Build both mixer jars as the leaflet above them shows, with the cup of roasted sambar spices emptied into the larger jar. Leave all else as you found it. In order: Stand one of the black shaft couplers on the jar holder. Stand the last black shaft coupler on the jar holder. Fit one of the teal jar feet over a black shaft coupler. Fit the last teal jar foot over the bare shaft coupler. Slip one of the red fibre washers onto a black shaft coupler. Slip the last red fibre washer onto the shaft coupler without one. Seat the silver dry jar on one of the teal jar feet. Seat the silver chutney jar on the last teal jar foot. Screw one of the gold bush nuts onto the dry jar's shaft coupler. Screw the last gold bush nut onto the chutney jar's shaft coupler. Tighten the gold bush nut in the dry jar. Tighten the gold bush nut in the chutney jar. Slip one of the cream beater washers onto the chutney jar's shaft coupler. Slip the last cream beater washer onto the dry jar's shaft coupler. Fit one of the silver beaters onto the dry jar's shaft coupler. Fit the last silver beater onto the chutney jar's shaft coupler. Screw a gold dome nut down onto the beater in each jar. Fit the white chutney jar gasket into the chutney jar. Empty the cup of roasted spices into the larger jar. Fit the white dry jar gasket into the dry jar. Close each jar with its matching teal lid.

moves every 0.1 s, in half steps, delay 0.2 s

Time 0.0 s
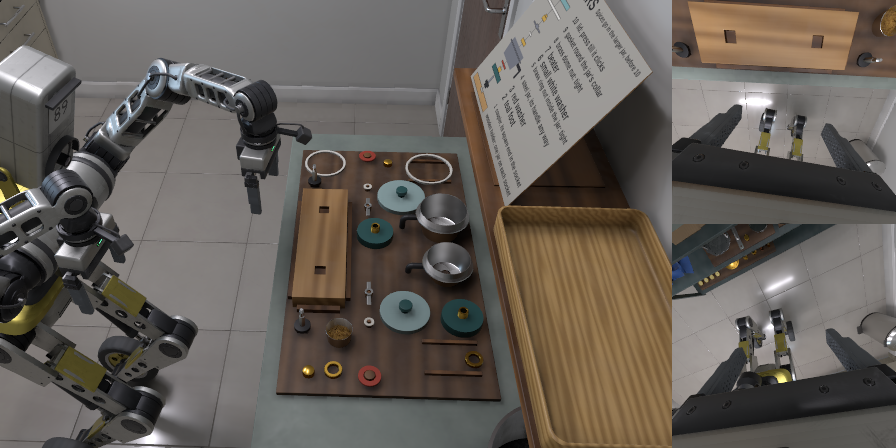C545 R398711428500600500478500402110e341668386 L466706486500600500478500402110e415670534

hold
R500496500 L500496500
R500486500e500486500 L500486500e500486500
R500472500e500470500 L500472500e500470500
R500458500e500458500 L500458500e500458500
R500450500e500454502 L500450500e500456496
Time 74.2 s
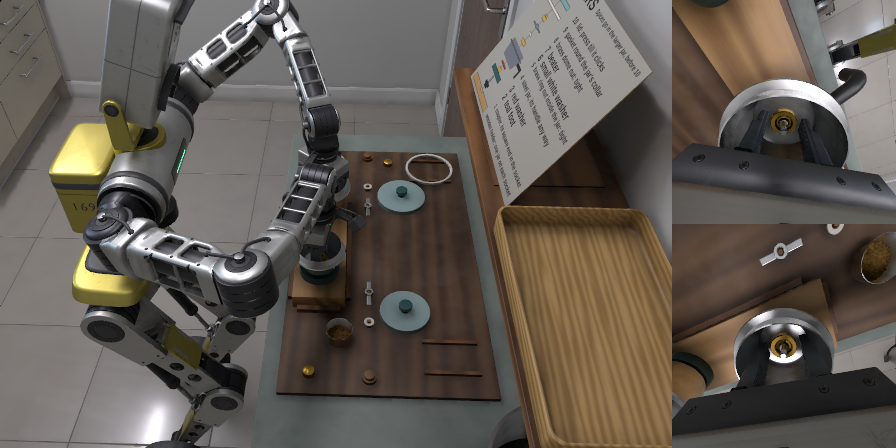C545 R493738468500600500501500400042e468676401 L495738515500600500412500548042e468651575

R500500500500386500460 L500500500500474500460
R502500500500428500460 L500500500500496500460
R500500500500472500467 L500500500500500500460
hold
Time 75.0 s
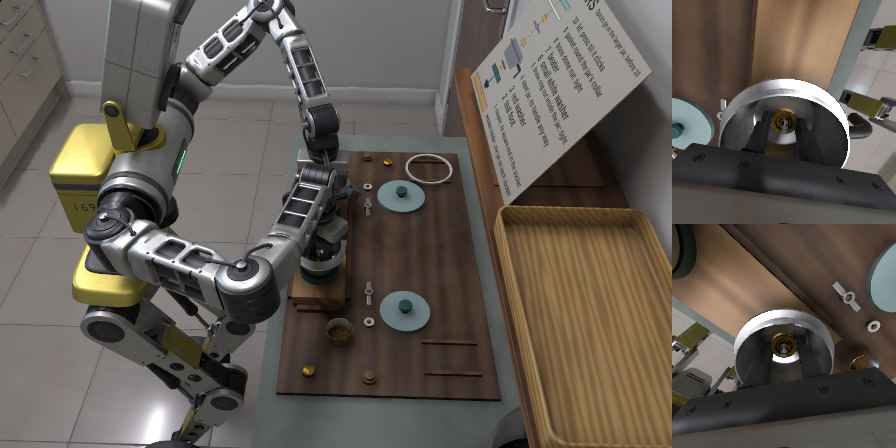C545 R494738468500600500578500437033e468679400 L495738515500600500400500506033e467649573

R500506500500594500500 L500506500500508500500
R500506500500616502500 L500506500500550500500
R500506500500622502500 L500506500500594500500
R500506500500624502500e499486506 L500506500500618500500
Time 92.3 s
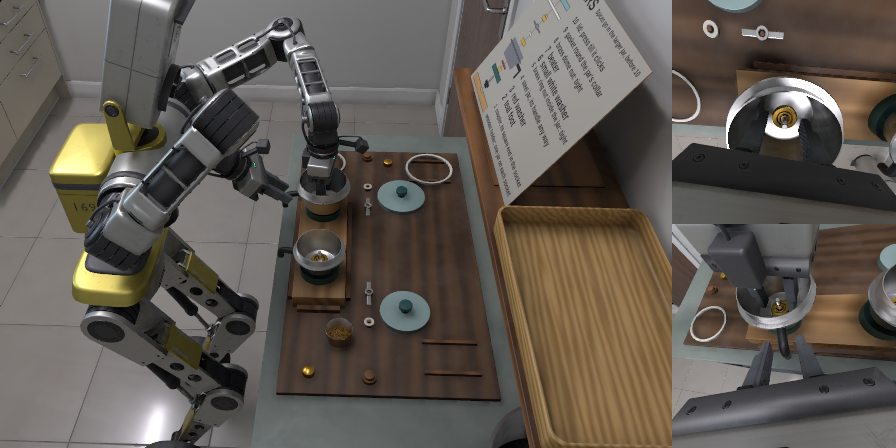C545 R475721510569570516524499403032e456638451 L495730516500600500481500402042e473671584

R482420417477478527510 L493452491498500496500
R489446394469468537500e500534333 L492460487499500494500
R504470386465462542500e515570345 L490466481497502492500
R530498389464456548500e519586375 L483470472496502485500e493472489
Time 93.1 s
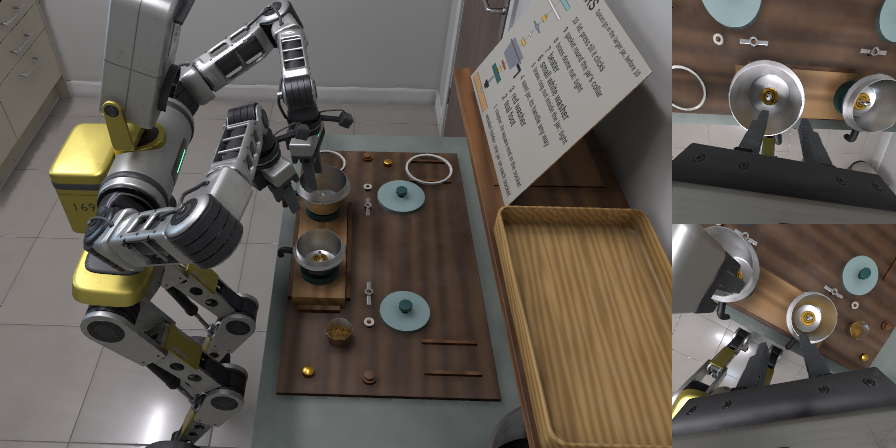C545 R482710474519598506570491429042e457654401 L488716505519598495479499402042e471659579

R552600474491478521500 L442530412487506454500
R529594489495488509500 L444540417489506458500
R512578497 L449544423490504463500
R502556500 L459544439492502469500
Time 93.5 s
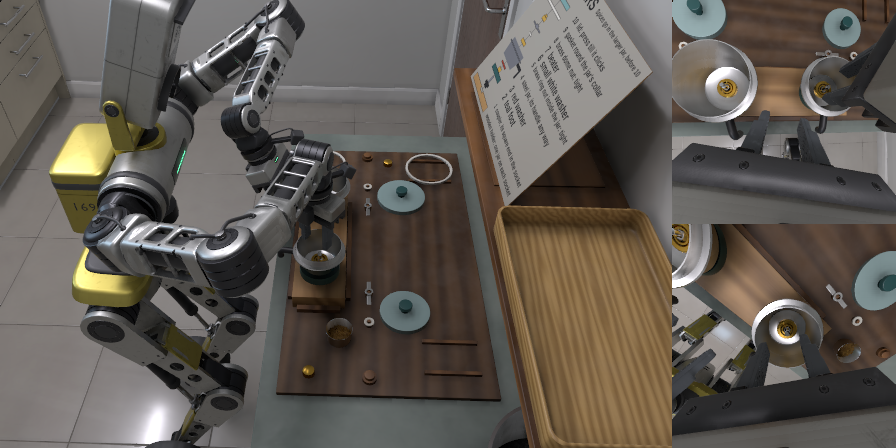C545 R494731468500600501582501443042e465667402 L475722484552584485474500404039e473651559

R500540500 L467540454493502475500
R502522500e503502504 L479532471496502483500
L488526482497502492500
L495514491
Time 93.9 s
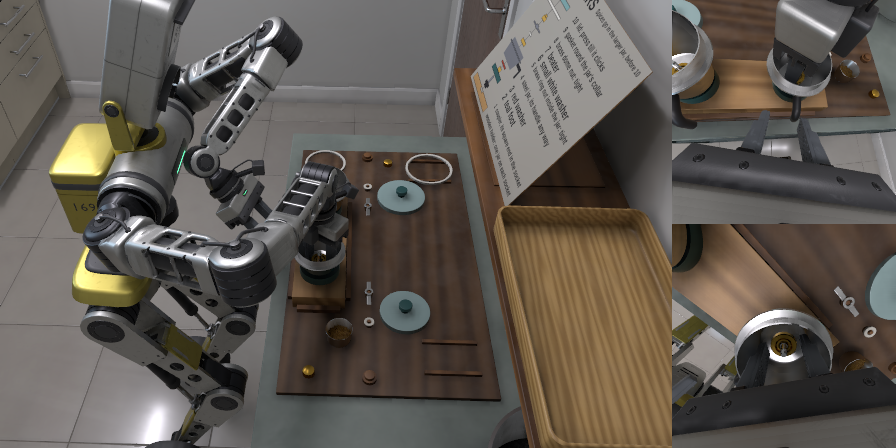C545 R494738468500600500582500443042e467670402 L470730476565574482472501404039e471652535

L498506498
hold
hold
L505506493500492500500
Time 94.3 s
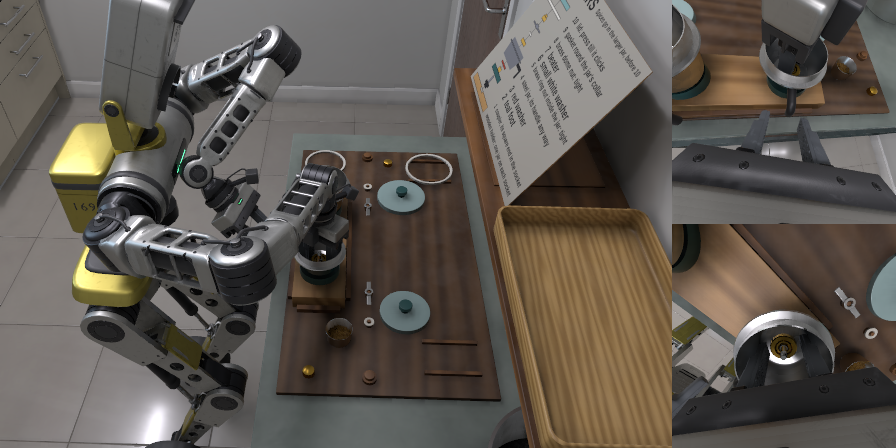C545 R494738468500600500582500443042e467670402 L469732475565573481472500404039e471653532

R498500500 L512512483500484500500
R498500498 L520518482500484500500
L524520487500490500500
L523520493500496500500
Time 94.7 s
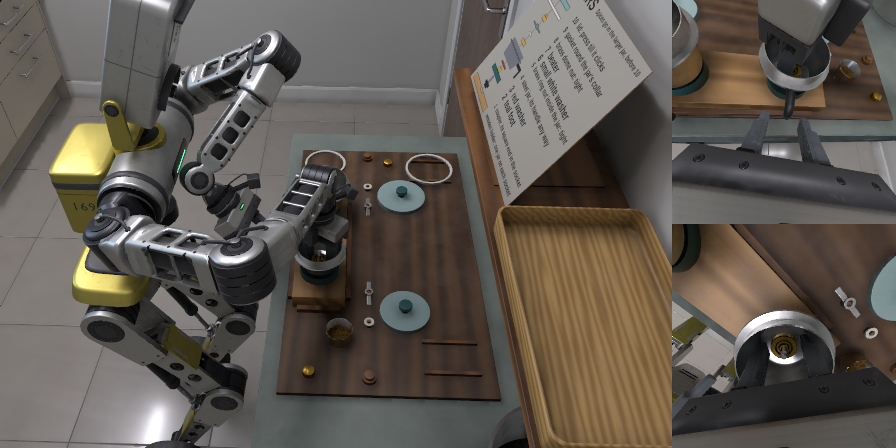C545 R494738468500600500582500443042e467670402 L472734472567573487481500402039e471655528

L517516496500498500500
L508508499
R498500500
hold
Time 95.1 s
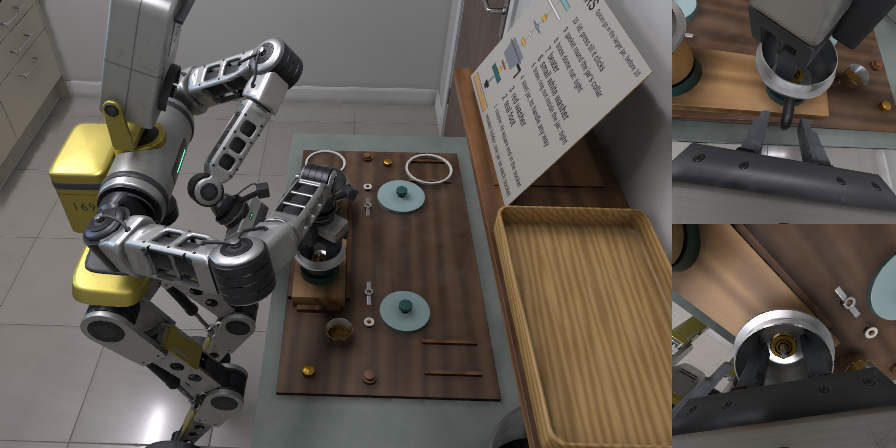C545 R494738468500600500582500443042e467670402 L475737471567573488483500402039e472657527

R500500500500500500460 L500500500500500500461
R500500500500500500460
R500500500500500500466
hold
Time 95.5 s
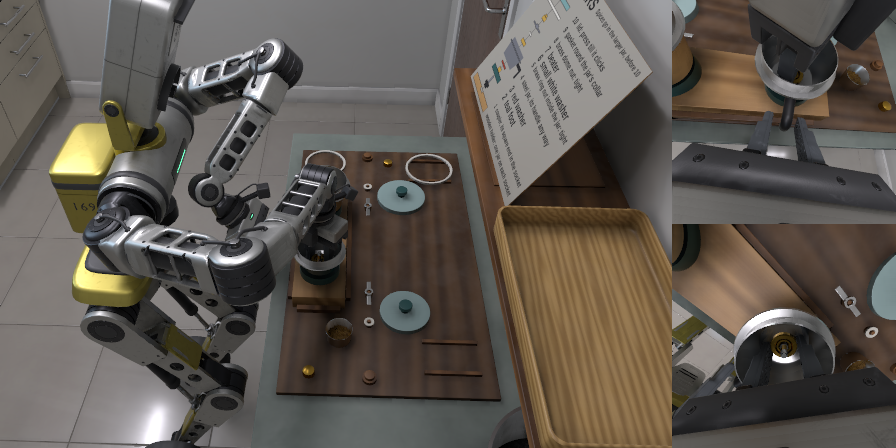C545 R493738468500600500582500443034e467670402 L475737471567573488483500402013e472657527

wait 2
R500502500
R500504500500508502500
R500504500500550502500
R500504500500594500500
R500504500500616500500e497484506
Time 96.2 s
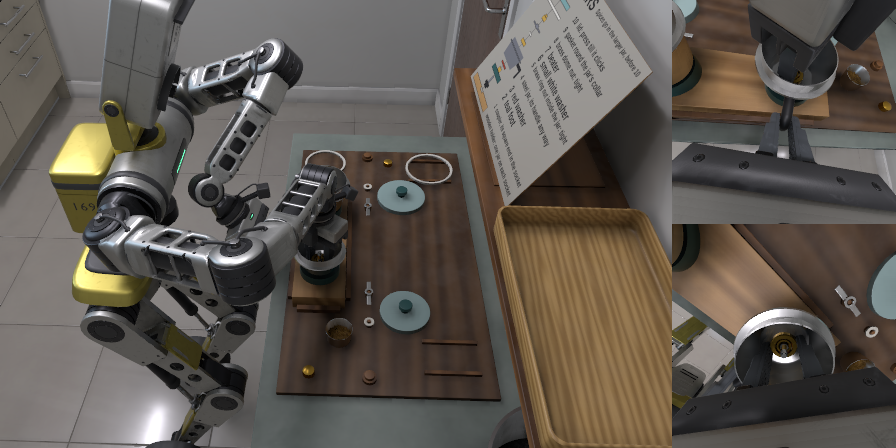C545 R494738468500600500578500438033e467670402 L475737471567573488483500402013e472657527

R502504500500622502500
R502504500500624502500e497482508
R502504500500622500500
R502504500500622500500
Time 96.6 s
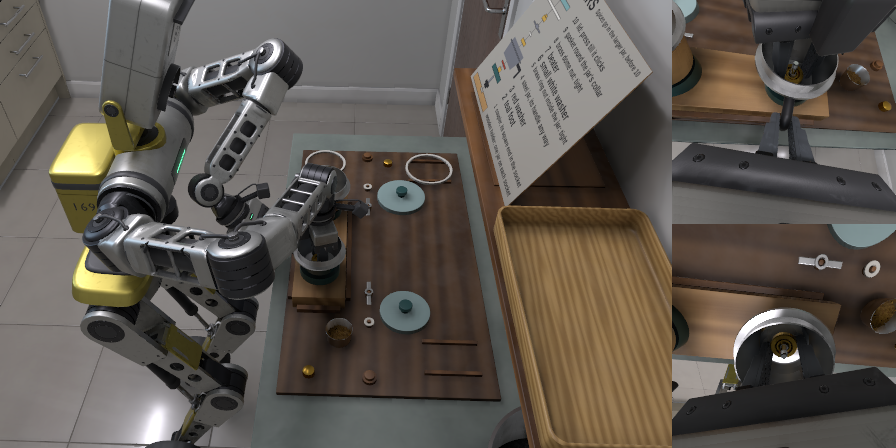C545 R494738468500600500507500400033e466666403 L475737471567573488483500402013e472657527

R502504500500622500500e495478509
R502504500500624500500
R502504500500624500500
R502504500500622500500e496476514
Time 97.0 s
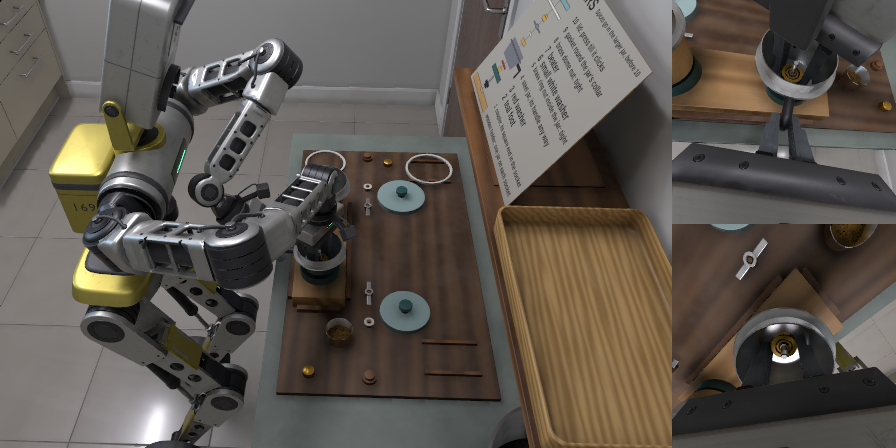C545 R494738468500600500428500431033e465662405 L475737471567573488483500402013e472657527

R502504500500622500500
R502504500500624500500
R500504500500624500500e494474517
R500504500500624500500
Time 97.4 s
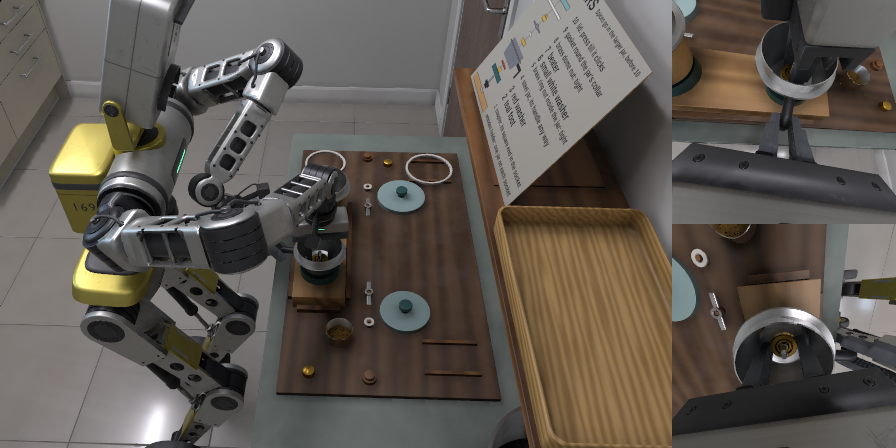C545 R494738468500600500401500512033e464657407 L475737472567573488482500402013e472657527

R500502500500624500500
R500502500500624502500
R500502500500624502500e496484514
R500502502500624500500e500498504
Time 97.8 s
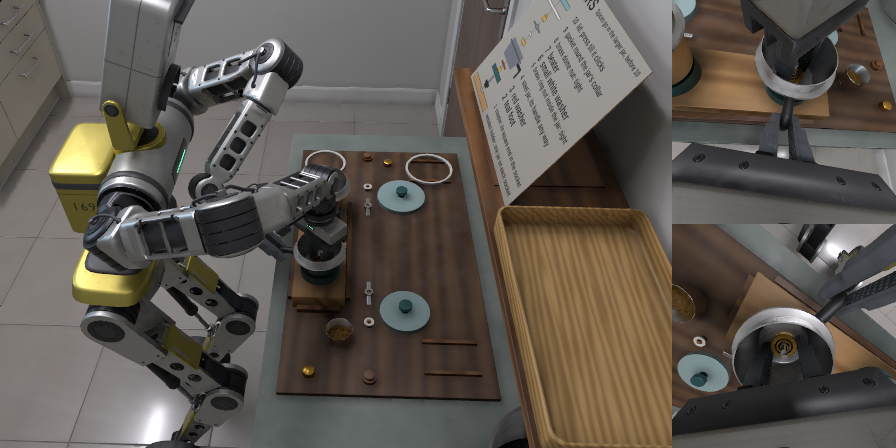C545 R494738468500600500447500585032e463652411 L475737472567573488482500402013e472657527

R500502502500616500500
R500502502500576500500
R500502502500532500500
hold
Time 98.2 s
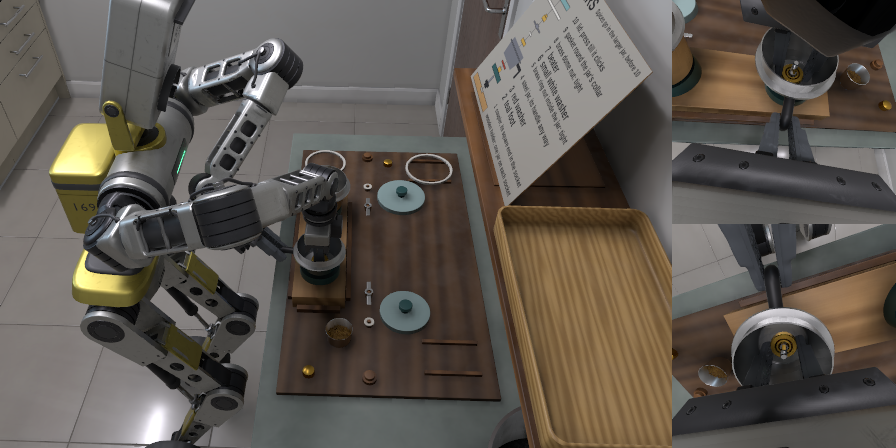C545 R494738468500600500525500597032e462650412 L475737472567573488482500402014e472657528

hold
R500502504502506500510 L500498496498500500518
hold
L500500498500498500500
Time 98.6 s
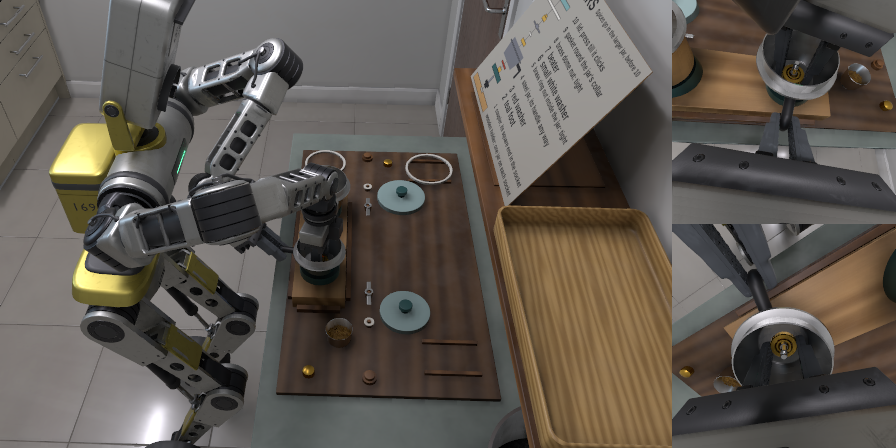C545 R494738468500600500530500595042e462650412 L475737472567573488482500402022e472657528

hold
R500498500 L500498500
R500490500 L500478502
R500478500 L502454502
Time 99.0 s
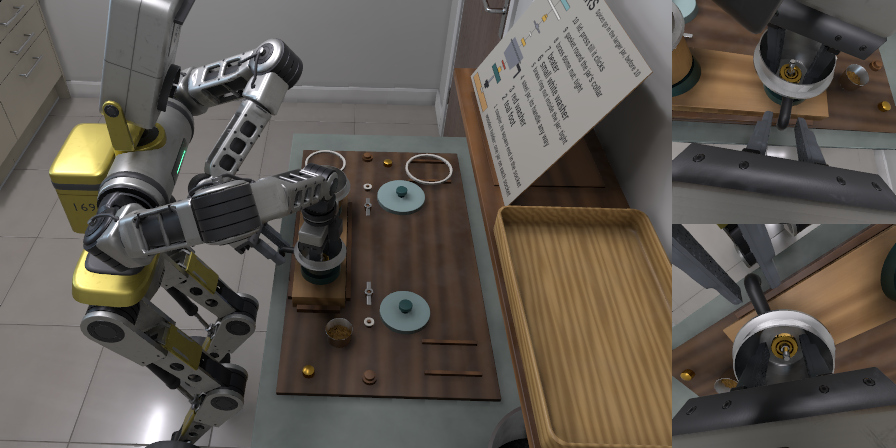C545 R494738468500600500532500595042e462650412 L475737471567573488483500402032e472657527

R500464500 L505426509502500502500
R502454500 L512406518502502504500
R504442497500498500500 L528400538503502510500
R507434493500494502500 L543410562506502517500
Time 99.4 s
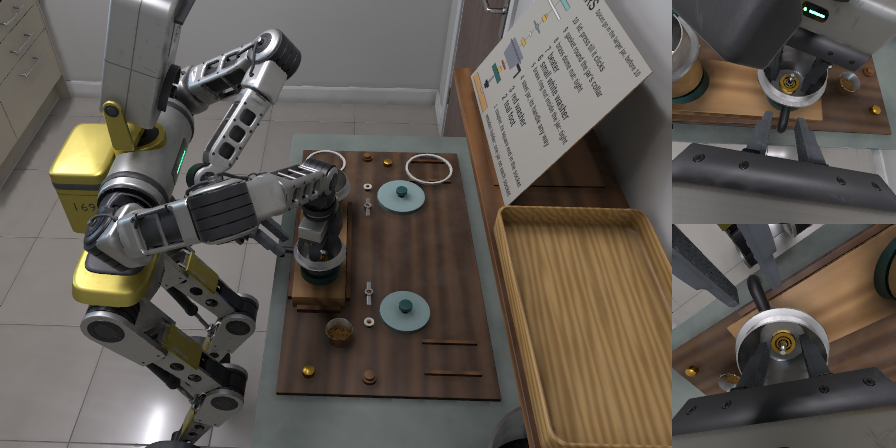C545 R494733468500600500532500595043e460648411 L476725472566574489482501402032e471650537

R517438478500488502500 L557434581509504523500
R531450463500480500500 L565460595511506527504
R542480451500472500500 L570484601511506529500
R549510444500466500493 L572500605510506531500
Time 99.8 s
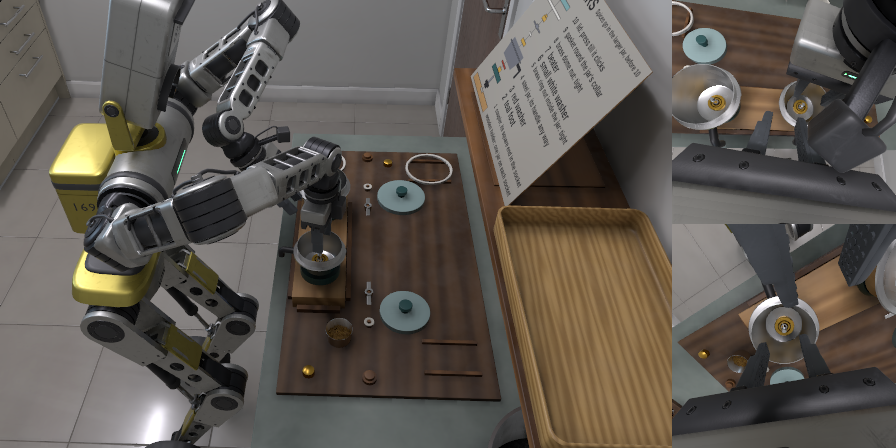C545 R496720465500600500526500597043e456646407 L485708486555583490480502402033e470650564

R547532441500466500500 L572518605510508531500e489548593
R545542445498468500500 L572528603509508529500
R542548451498472500500 L568538601509506527500
R540552452500474500500 L567548599509506527500
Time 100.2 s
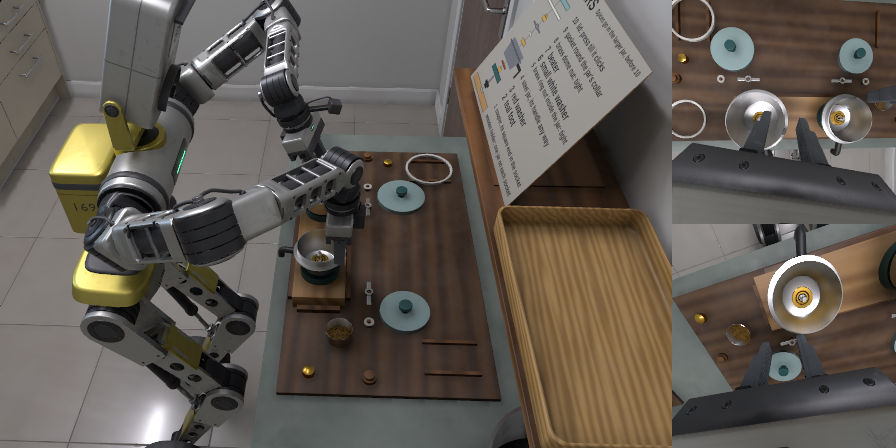C545 R506722453500600501503499600036e458654402 L500709509534594494474503404036e468660585

R538554456500476498500 L563560594507508527500
R533552462500478498500 L560568590507508525500
R526548469500480500500 L553580581507506523500
R521542474500484500500 L546586566506504519500e512538499
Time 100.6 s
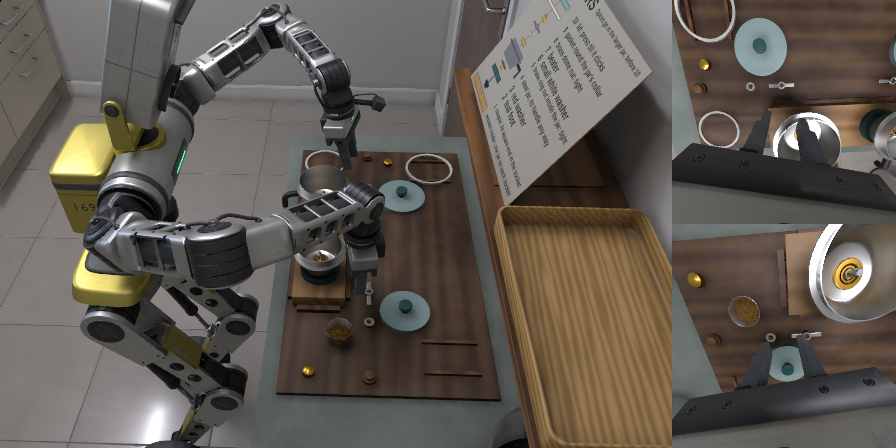C545 R515733444500600500484500599036e461662399 L514720529514599497469501405036e468671593

R516538482500490500500 L533584546503504512500e510536499
R512532487500494498500 L519576528501502506500e508530499
R505524493500496498500e507522495 L508560513
R500518498e503522492 L503540504502500500500
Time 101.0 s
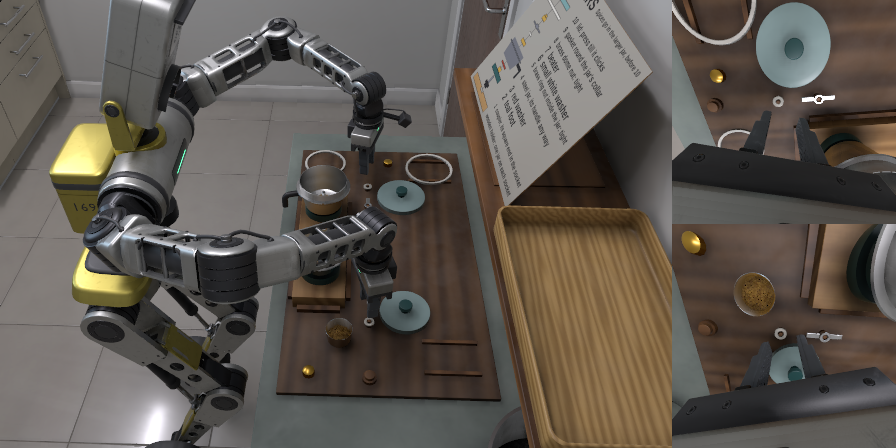C545 R519742439499600500474499596036e463667398 L522738542501600499465500406036e470679593

Re502514496 L502520500
hold
hold
R500500500
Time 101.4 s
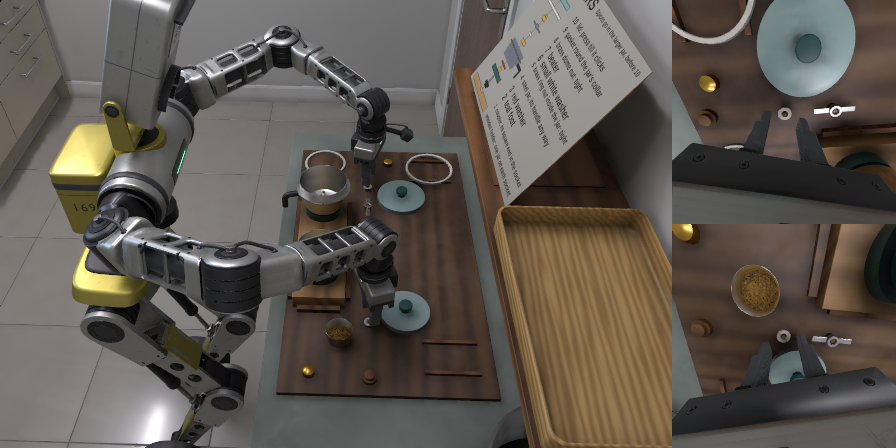C545 R519745438500600500472500596036e463670397 L523746544500600500466500406036e471681592

R500502500 L500502498
R498516500 L498514498
R496530500 L498528498
R498532500 L498534500
R500526500 L500528500
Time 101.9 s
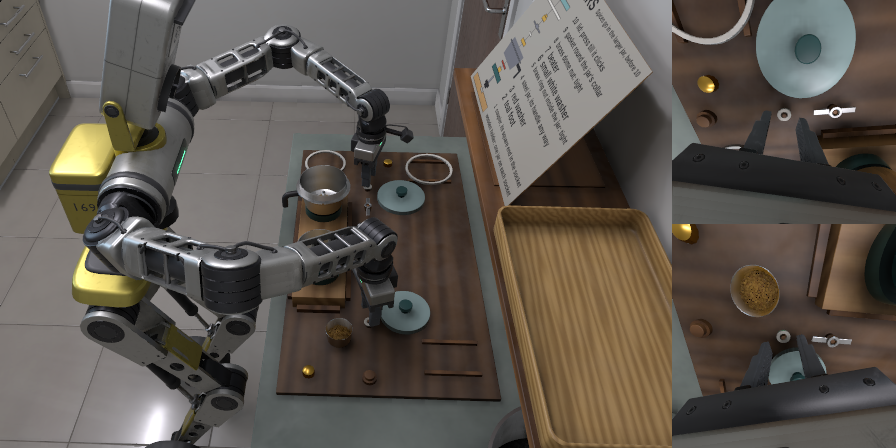C545 R519748438500600500472500596036e464671397 L523748543500600500466500406036e471683592

R500516500
L500504500
hold
R500500500500500500464 L500500500500500500464
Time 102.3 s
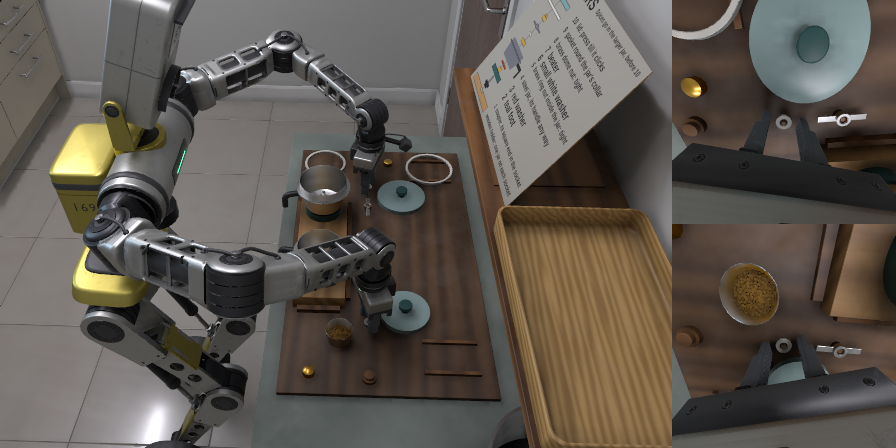C545 R519752438500600500472500596036e464673397 L523752543500600500466500406036e471684592

hold
hold
hold
hold
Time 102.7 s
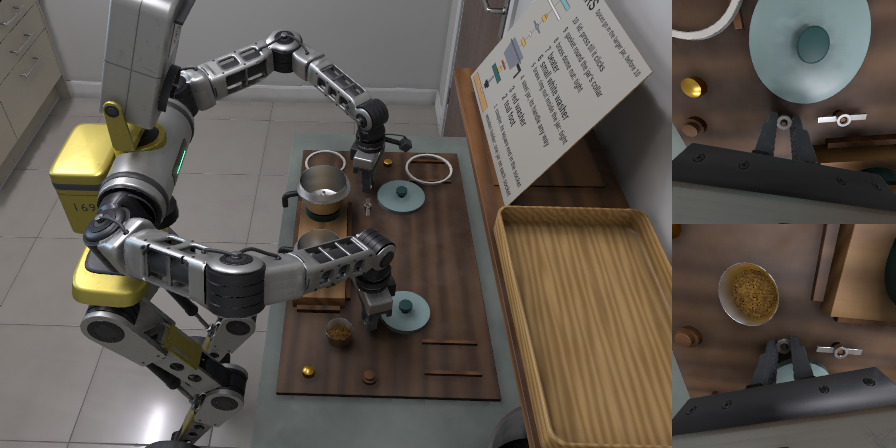C545 R519752438500600500472500596019e464673397 L523752543500600500466500406019e471684592

hold
R500482500 L500480500
R498460502 L498456498
R491434511 L493428493
R483418522 L486412486
R469410539 L471400472
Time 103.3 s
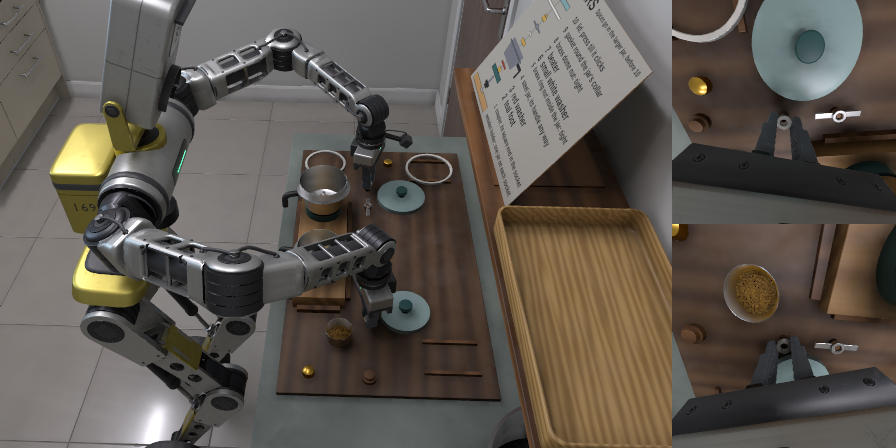C545 R518747438500600500472500596019e463670396 L522746543500600500466500406019e471681592

R455410553 L457400457e493450491
R444418566 L440412442e496448483
R439432573 L432428431
R437450575500500502500e494458530 L425454424
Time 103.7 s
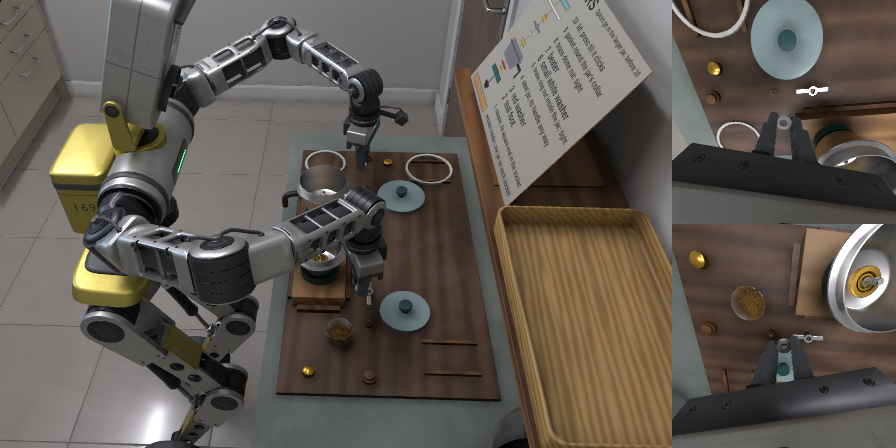C545 R511728448501600500472500596019e459660398 L516725536501600500466500406019e469671591

R439466575e496462532 L425478424
R448494564 L437506438
R460518548 L455528454
R479530528 L477538473
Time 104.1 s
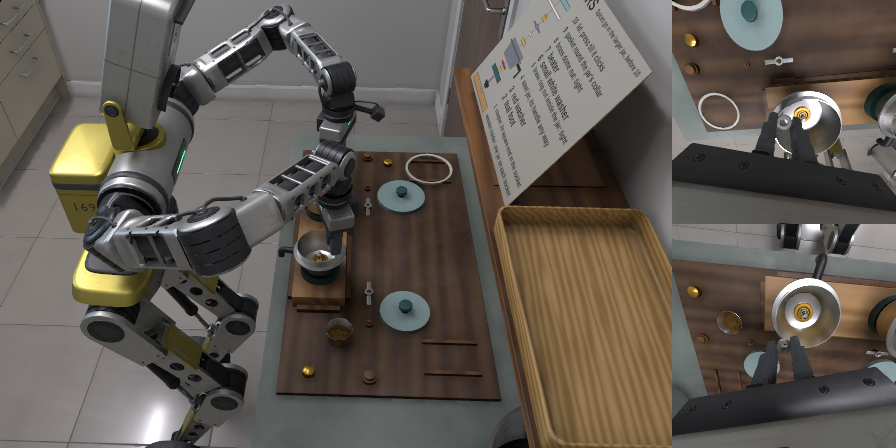C545 R498718463500600500472500596019e459652404 L500717520501600501466501406019e471665585

R493528511 L491534489
R498518502 L498520498
hold
hold
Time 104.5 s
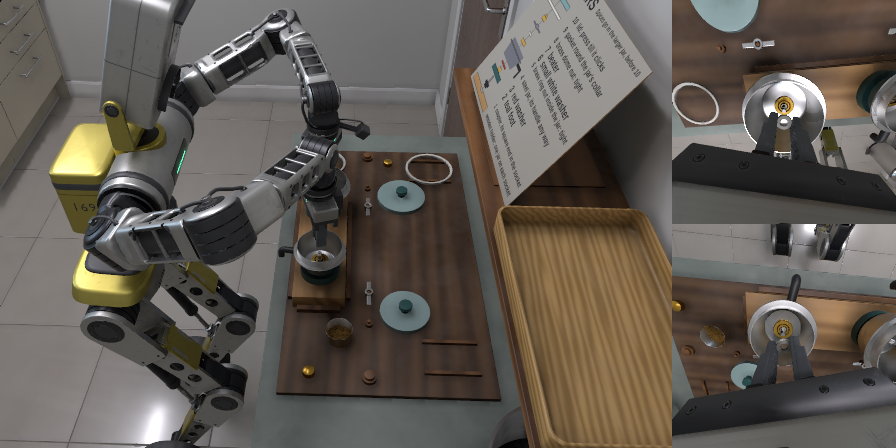C545 R493724468500600500472500596019e461653406 L495724515500600500466500406019e473668583

hold
R502516498 L500516502
R502530498 L500530502
R502534498 L500534500
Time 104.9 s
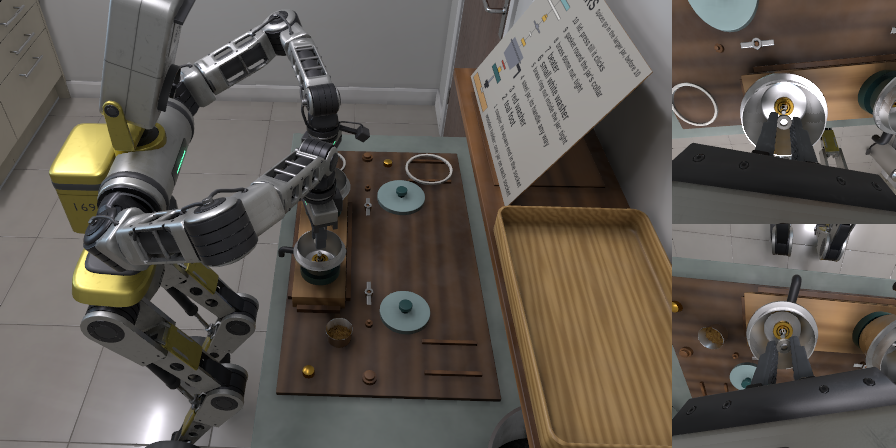C545 R493725468500600500472500596019e461654406 L495725515500600500466500406019e473668584

R502530498 L500530500
R498528498 L498528500e502506500
R500528500 L500526500
R500526500 L500524500
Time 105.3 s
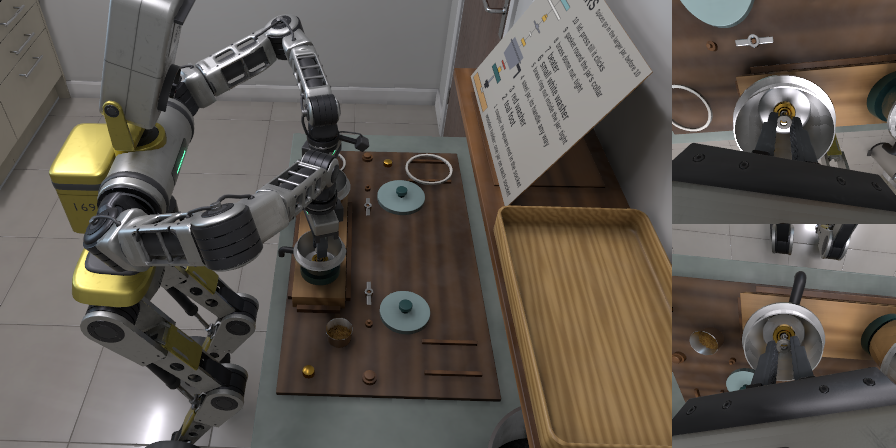C545 R494732468500600500472500596019e463657406 L495732515500600500466500406019e473671584

R500522500 L500522500
R500512500 L500514500
R500504500
hold
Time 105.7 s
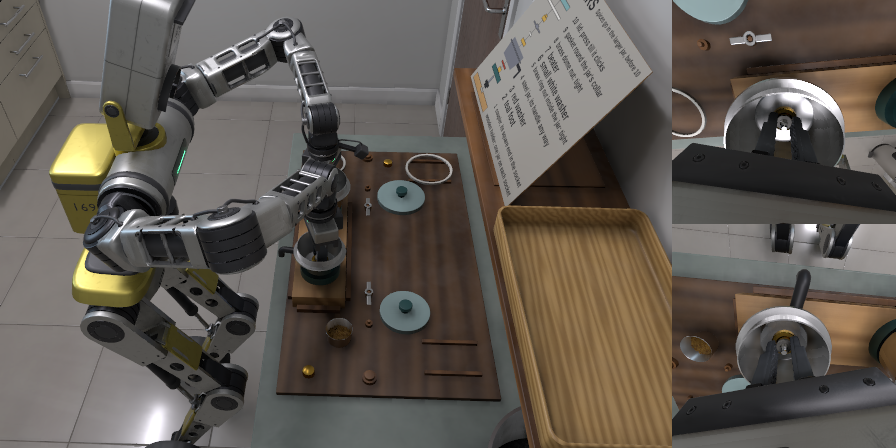C545 R494736468500600500472500596019e464658406 L495736515500600500466500406019e474673584

hold
R500500500500500500510 L500500500500500500510
hold
hold
hold
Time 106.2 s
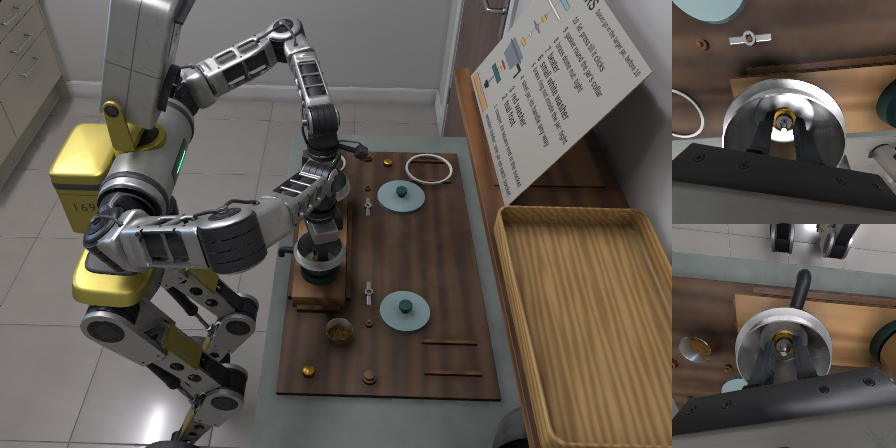C545 R494736468500600500472500596029e464658406 L495736515500600500466500406029e474673584

R500490500 L500490500
R500474500 L500472500
R504450498500494500500 L504446502500494500500
R508428497502486500500e482476496 L510422503498484502500
R521426490504462500500e485486490 L525416509496458502500
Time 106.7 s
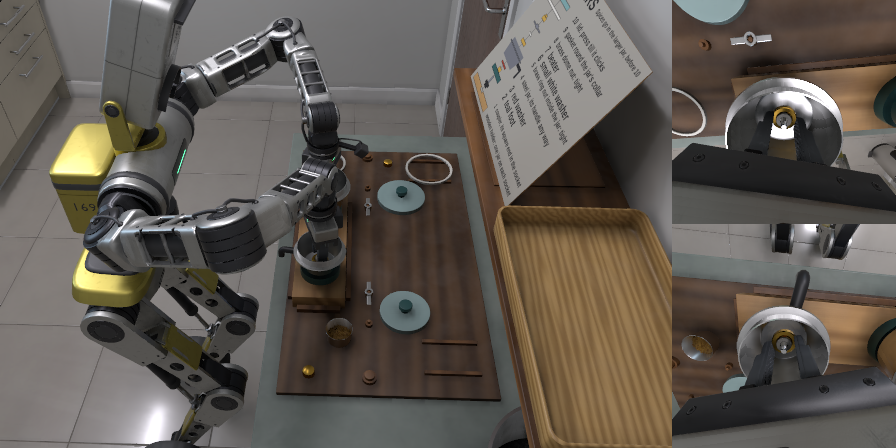C545 R494733468500600500472500596029e462657406 L495733515500600500466500406029e473670584

R540442483506428499500e497508488 L544430515494424503500
R555470478508406499504e510530485 L560458519493402507504
R559496475510398499500e518542488 L564486520493394509500
R559520475510398497500e519548490 L564514520493392511500
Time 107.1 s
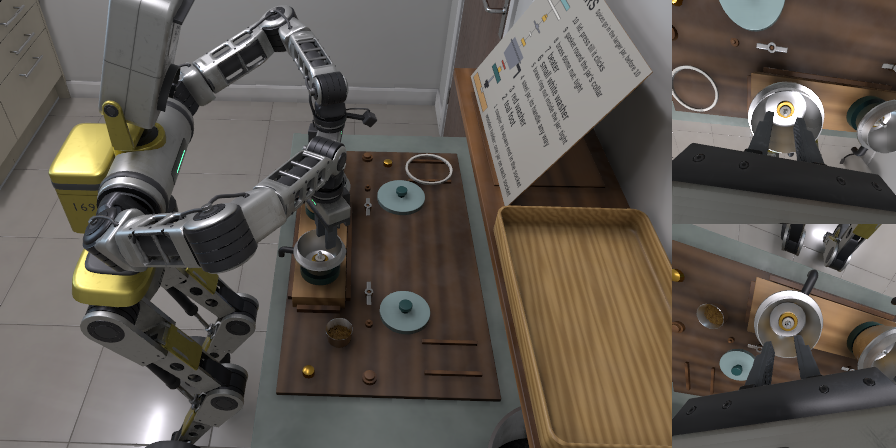C545 R500719465500600504439497579029e461657403 L502717518499600496506496400030e471665584

R559540475511398493500e521552492 L562540520495394511500
R555556478511402491500e521554494 L558566517497404512500
R549572480511412491500e519556496 L549586514497420512500
R536578484509432493500 L533590510497442508500
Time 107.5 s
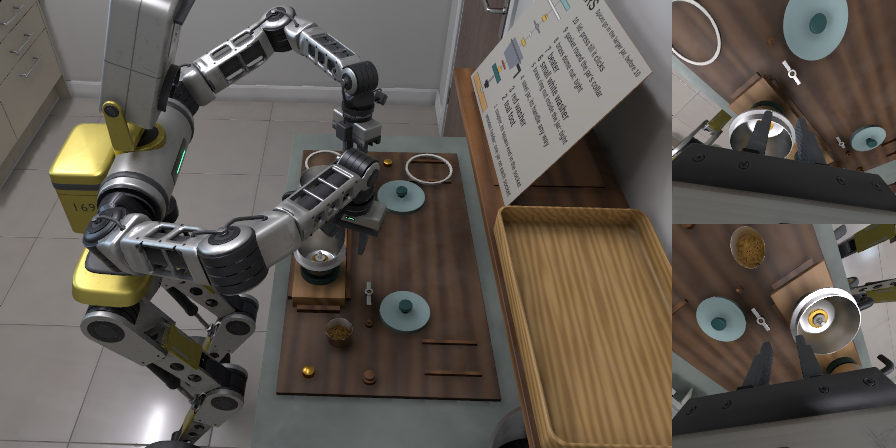C545 R513724460497599510402495517033e466668401 L516721522496599490574496433033e473668583

R523572491505458495500 L517582506498468504500
R513556495502478496500 L508562503500486502500
R504540498 L502544502e504514498
R500526500 L500528500e502506498
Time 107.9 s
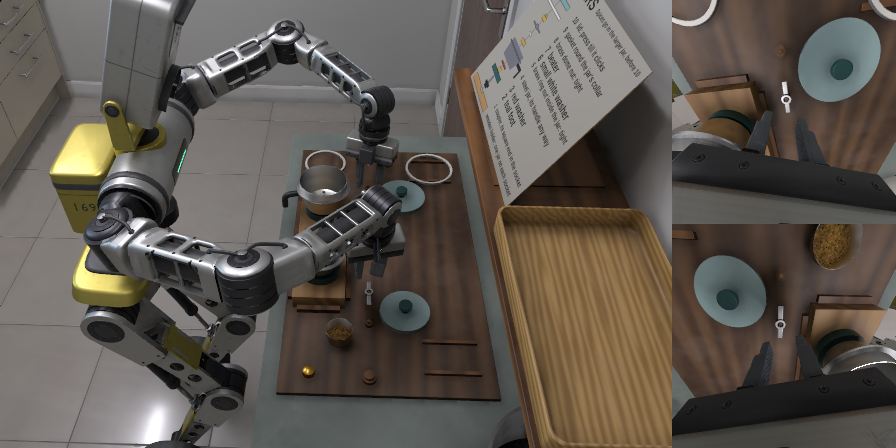C545 R519739457495599514403499474033e469678401 L522739524495599486593500464033e475676583

Le500502500
hold
hold
hold
